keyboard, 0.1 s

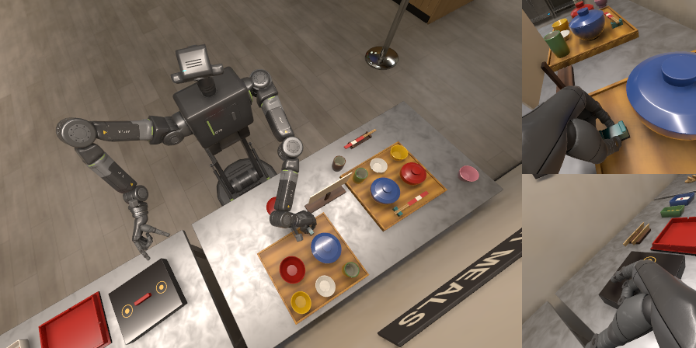R -510 966 139, 70 50 -51, -59 1 -81, 67, tips 15 -9 124, 15 102 125, 6 44 74, -10 40 66, -22 40 59. L 117 1172 232, 18 94 -28, -85 1 -53, 5, tips 16 -33 124, 15 -61 126, 7 -45 62, -10 -43 56, -22 -42 51. Base. Camera 1215, -9 91 41, 100 10 0

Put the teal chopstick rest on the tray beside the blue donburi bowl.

L> i1 e1 l1 x5
